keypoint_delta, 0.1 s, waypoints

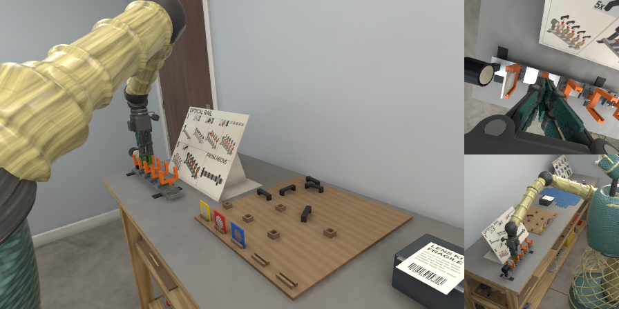R -372 302 1107, -1 100 1, 59 1 -81, 2. Base. Camera 1284, -2 30 95, 100 8 0

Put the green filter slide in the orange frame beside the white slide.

R501502501500499494495499501 B500500500
